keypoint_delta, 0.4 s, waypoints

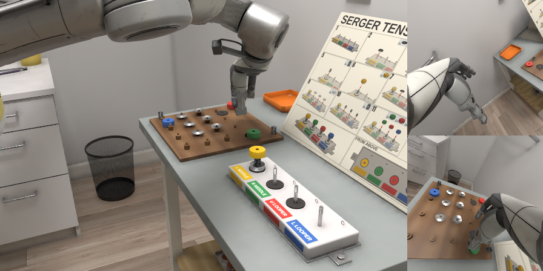R 63 336 880, -12 99 -1, -6 1 100, 20, tips 16 26 122, 17 76 123, 7 47 80, -11 43 71. L -96 135 1251, 0 100 0, -97 0 -24, 104, tips 9 10 133, 25 -112 135, 6 -113 135, -11 -113 131. Base. Camera 1222, -2 41 91, 100 4 0

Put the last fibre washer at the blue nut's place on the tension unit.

R476520624505500499486500486t500501500i500500500m500500499r500500500 L500500501499501499499500499 B500500500
